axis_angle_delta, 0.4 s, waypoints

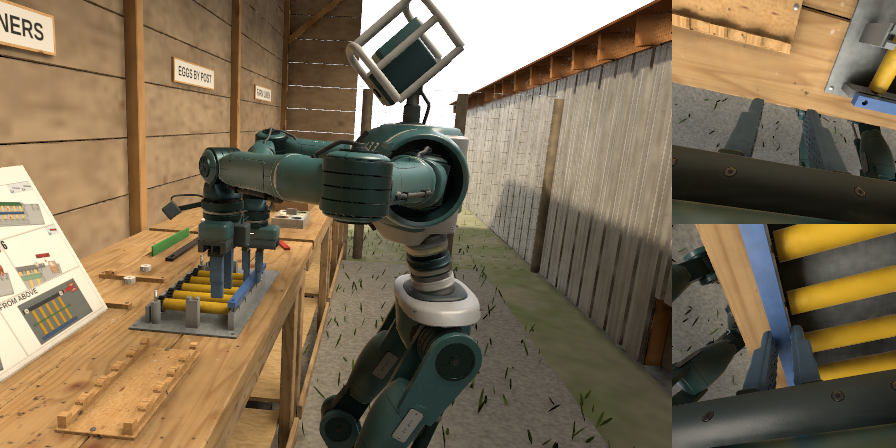R 369 20 66, 1 0 -100, 99 -14 0, 15. L 393 280 132, 0 0 -100, -13 -99 0, 40. Base. Camera 254 1105 421, -6 -98 -20, -100 5 6

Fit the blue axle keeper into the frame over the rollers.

right position: 0.0 0.0 -1.3; rotation: 0.58 0.28 0.77 0.1; gripper: 0.0
left position: 0.0 0.0 0.0
base: 0.0 0.0 0.0
